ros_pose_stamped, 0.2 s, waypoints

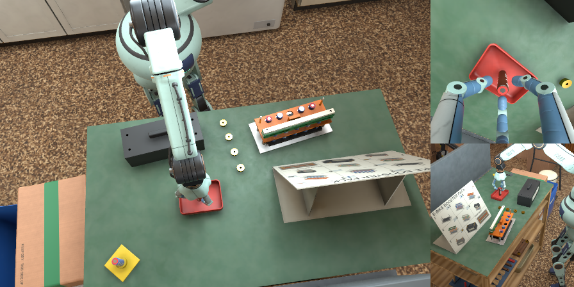R 575 -179 74, 0 0 -100, 27 96 0, 40, tips 0 -28 147, 24 14 147, -24 14 147. Base. Camera 850 -241 1097, -35 18 -92, 51 86 -3
pose: {position: {x: 0.5752, y: -0.1793, z: 0.0740}, orientation: {x: -0.134, y: -0.991, z: -0.002, w: 0.000}}
gripper: {position: 0.0403}
thumb: {thumb_x: 0.0000, thumb_y: -0.0283, thumb_z: 0.1468}
index: {index_x: 0.0240, index_y: 0.0141, index_z: 0.1467}
middle: {middle_x: -0.0245, middle_y: 0.0142, middle_z: 0.1466}
base: {forward: 0.0000, left: 0.0000, turn_left: 0.000}

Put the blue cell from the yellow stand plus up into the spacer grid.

pose: {position: {x: 0.5752, y: -0.1793, z: 0.0840}, orientation: {x: -0.135, y: -0.991, z: -0.002, w: 0.000}}
thumb: {thumb_x: 0.0000, thumb_y: -0.0286, thumb_z: 0.1467}
index: {index_x: 0.0245, index_y: 0.0143, index_z: 0.1465}
middle: {middle_x: -0.0241, middle_y: 0.0142, middle_z: 0.1466}
base: {forward: 0.0000, left: 0.0002, turn_left: 0.000}
